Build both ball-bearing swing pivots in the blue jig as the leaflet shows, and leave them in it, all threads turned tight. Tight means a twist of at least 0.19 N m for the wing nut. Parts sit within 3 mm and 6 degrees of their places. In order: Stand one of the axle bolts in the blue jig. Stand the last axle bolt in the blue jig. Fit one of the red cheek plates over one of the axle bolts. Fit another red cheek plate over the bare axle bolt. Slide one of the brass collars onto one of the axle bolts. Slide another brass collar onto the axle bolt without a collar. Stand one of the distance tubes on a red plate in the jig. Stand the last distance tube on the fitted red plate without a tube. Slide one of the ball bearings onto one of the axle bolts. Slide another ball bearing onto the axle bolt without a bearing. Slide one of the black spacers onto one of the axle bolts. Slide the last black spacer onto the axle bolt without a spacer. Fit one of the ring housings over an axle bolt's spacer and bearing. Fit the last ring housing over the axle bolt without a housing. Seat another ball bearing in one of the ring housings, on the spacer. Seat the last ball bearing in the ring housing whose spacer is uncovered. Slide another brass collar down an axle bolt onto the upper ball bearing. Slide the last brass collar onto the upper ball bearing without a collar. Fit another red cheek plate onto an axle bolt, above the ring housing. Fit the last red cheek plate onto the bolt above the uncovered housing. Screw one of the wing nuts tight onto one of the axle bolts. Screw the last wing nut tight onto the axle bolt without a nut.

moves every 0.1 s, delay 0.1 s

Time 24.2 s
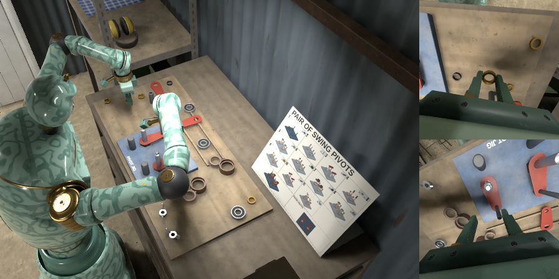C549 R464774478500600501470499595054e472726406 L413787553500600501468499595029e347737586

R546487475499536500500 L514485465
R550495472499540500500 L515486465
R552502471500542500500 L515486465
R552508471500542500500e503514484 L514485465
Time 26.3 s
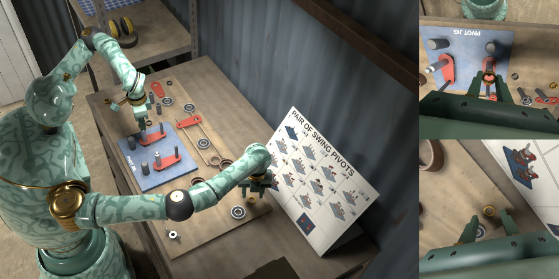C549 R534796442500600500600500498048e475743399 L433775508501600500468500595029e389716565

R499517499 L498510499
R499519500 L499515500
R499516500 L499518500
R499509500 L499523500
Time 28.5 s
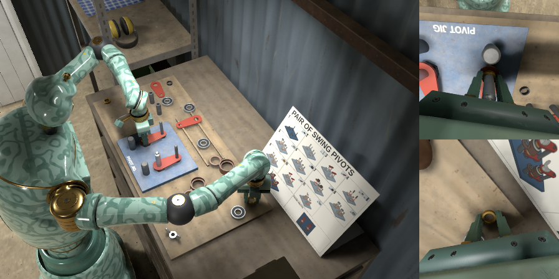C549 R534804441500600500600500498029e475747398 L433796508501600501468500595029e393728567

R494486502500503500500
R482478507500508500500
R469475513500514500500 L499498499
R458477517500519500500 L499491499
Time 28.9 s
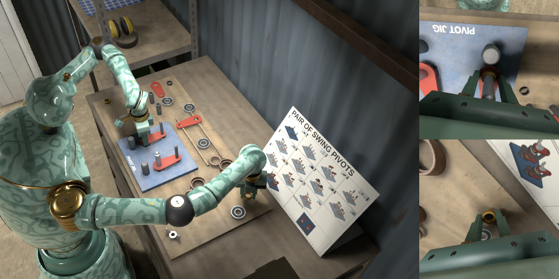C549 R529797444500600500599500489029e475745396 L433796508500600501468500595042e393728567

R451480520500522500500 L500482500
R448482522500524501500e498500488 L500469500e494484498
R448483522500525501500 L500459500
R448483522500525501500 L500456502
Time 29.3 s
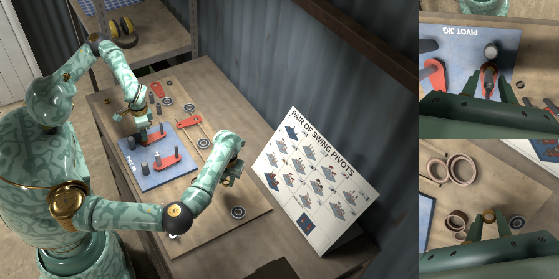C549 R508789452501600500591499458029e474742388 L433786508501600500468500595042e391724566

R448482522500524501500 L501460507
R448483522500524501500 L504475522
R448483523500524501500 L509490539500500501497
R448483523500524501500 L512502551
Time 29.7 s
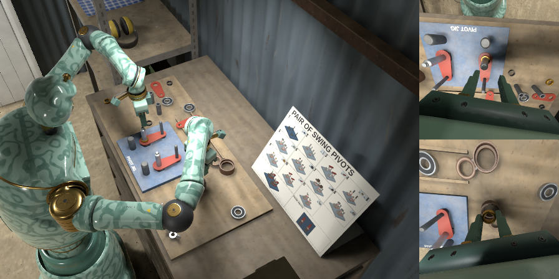C549 R486782461501600500570500428029e474741390 L434772514501600500469500595042e386716566

R448483523500524501500 L513508556
R447483522500524501500 L513512557
R448484522500524501500 L512514556
R452488521500523501500 L511520550
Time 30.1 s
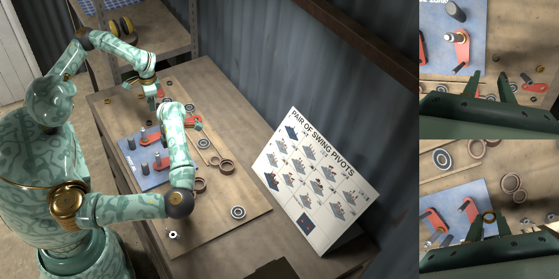C549 R464775470500600500540500408029e475741399 L440776538500600499469500595039e378723574

R457493519500520501500 L509524542
R470501512500513501500 L506523526
R484507506500507500500e499506510 L503518511
R494507502e500503502 L501510502
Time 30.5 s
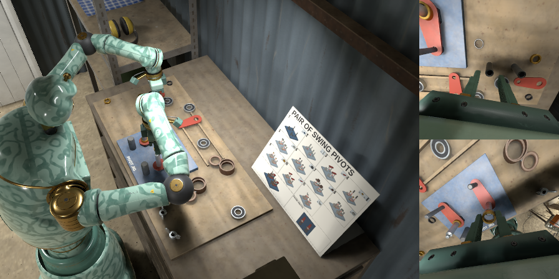C549 R449774477500600500517500401029e474742412 L443785553499600500469500595039e376731578

hold
L499500500
hold
hold
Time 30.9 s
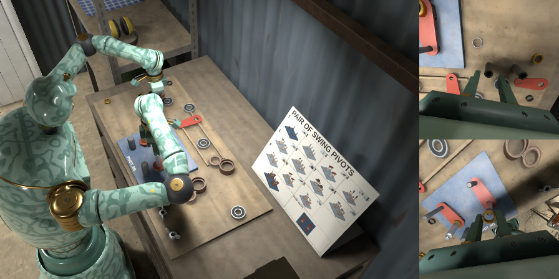C549 R448775477500600500515500401029e474742413 L443787553500600500469500595039e375733579

hold
hold
L500499499
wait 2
L499499500
hold
R500502499 L499502499
R500507499 L499507499
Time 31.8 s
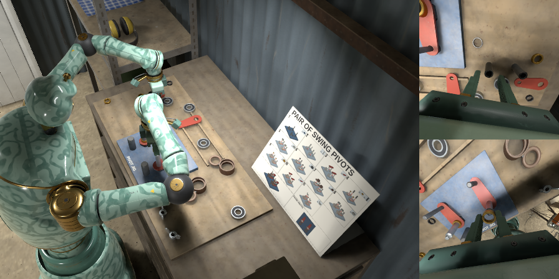C549 R448775477500600500515500401029e474742413 L443787553500600500469500595039e376732579

R500513499501500500500 L499513499
R500516499 L499519499
R499521499 L499520499
R499526500 L500515500
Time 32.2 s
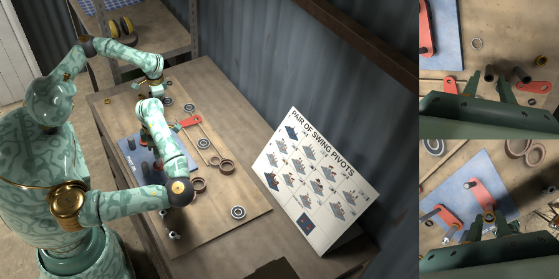C549 R449780477500600501515501401029e474746411 L443792553500600500468500595039e376735579

R500529500 L500508500
R500527499
R500521499 L499500500500500500461
R500513500500500500500 L500499500
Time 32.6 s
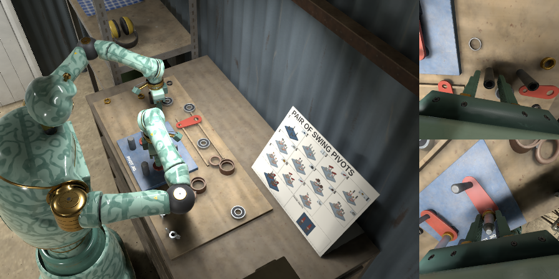C549 R448792477500600501515501401029e474754410 L443797553500600500469500595039e376738580

R500507500
hold
hold
hold
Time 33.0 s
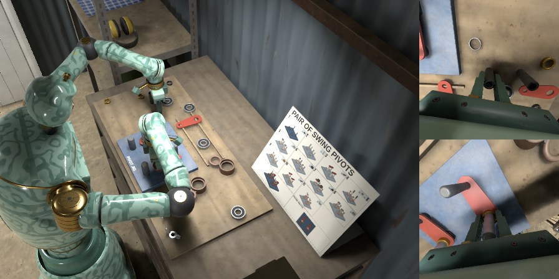C549 R448796477500600500515501401029e474756410 L443797553500600500469500595020e376738580

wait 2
R500499499500500500513 L499495500
L499489500
L500480499
R499497500 L500472498
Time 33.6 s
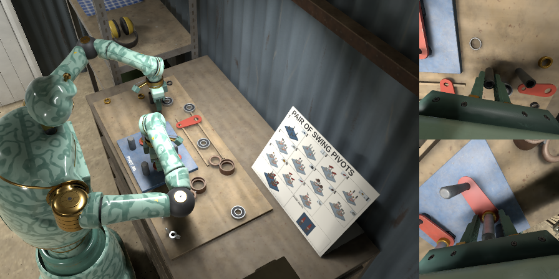C549 R449796477499600500515501401042e474756410 L443794553500600500469500595020e376737580

R499490500 L501467494
R499480500 L503465490
R499465499 L505466483
R501454499 L507470476
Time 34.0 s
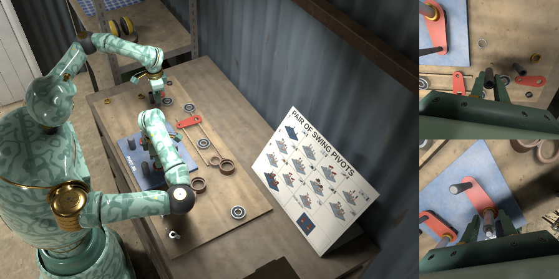C549 R449790477500600500515500401042e474753410 L444780550500600500469500595020e377729577

R505455496 L509475470
R511465491500500500528e500478491 L511479467
R526484481 L513483463
R541502472 L514486459
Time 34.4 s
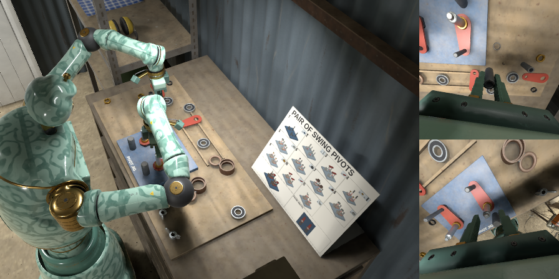C549 R452773474500600501516501401055e474741409 L448770537499600500469499595020e383721571

R549513465 L514489457
R551517464 L513492457
R552518464 L513494458e522495475
R552518464 L514495458e523496472
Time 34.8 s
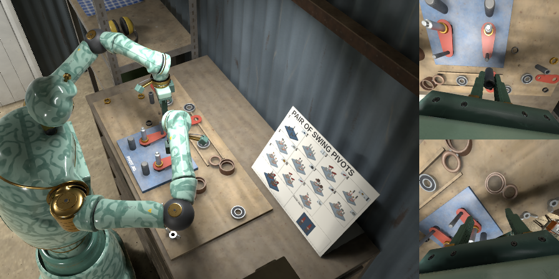C549 R474779460499600501515501401070e475742391 L455766519499600501469499595020e394716560

R552518464 L514496457e521495470
R552519464 L514496457e521497468
R552519464 L513497457
R552518464 L513499459
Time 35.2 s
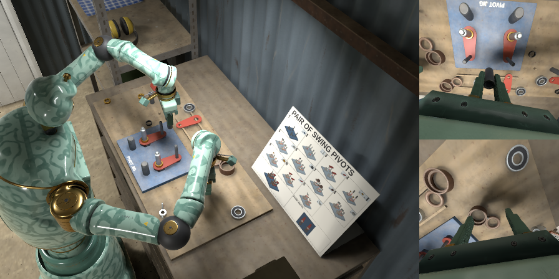C549 R496787445499600501515501401070e472745378 L461764500499600500468499595020e403714547

R550517465 L511503465
R546516468 L508508472
R534513476 L505510484
R522508486 L502508494
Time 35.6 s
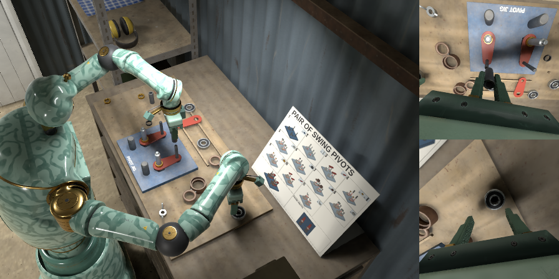C549 R517794431499600501515501401070e471747375 L466766486500600501469499595020e410715534

R510503494 L500504499
R503500498 L499501500
hold
hold
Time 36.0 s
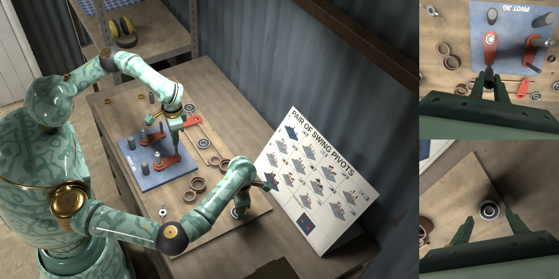C549 R521795428500600501515501401070e471747375 L466768486500600500469500595020e411716533

L499499500
hold
hold
L499499500
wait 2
L498503500
L498508500
L499512500
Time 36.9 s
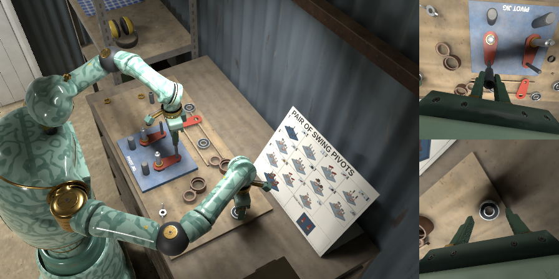C549 R521795428500600501515501401070e471747375 L466769486500600500469500595020e411716533

L499514500
L499521500
L499527500
L499528500
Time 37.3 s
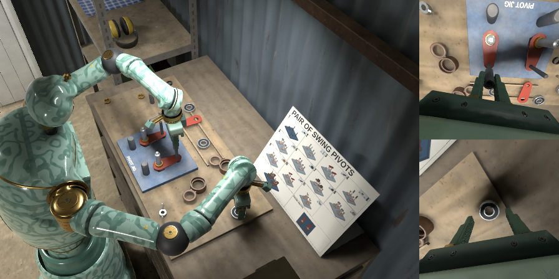C549 R521795428500600501515501401070e471747375 L466776486500600501469499595020e413720535

L499526500
L498518500
L498510499
L498504500
